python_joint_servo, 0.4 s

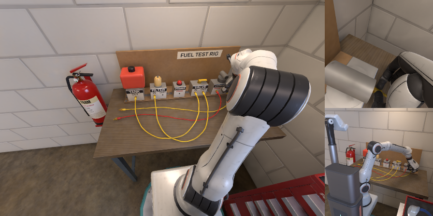R joints 35 14 94 -36 59 56, 563 -387 905, 23 19 -95, -4 -98 -21, 0, tips 23 53 155, 26 78 157, 9 65 86, -15 62 77, -32 61 70. Torso joints 341. Base. Camera 19 144 1408, 68 -9 -73, -14 -99 0
arm.servo_j([0.618, 0.242, 1.639, -0.621, 1.034, 0.984])
arm.gripper.move(0.000)
arm.move_thumb(0.023, 0.053, 0.155)
arm.move_index(0.026, 0.078, 0.157)
arm.move_middle(0.009, 0.065, 0.086)
arm.move_ring(-0.015, 0.062, 0.077)
arm.move_little(-0.032, 0.061, 0.070)
torso.move(0.341)
base.move(0.000, 0.000, 0.000)

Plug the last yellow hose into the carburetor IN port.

arm.servo_j([0.593, 0.279, 1.587, -0.655, 1.082, 1.032])
arm.move_thumb(0.030, 0.080, 0.138)
arm.move_index(0.032, 0.051, 0.138)
arm.move_middle(0.009, 0.064, 0.088)
arm.move_ring(-0.015, 0.061, 0.078)
arm.move_little(-0.031, 0.060, 0.072)
base.move(0.000, 0.000, -0.001)
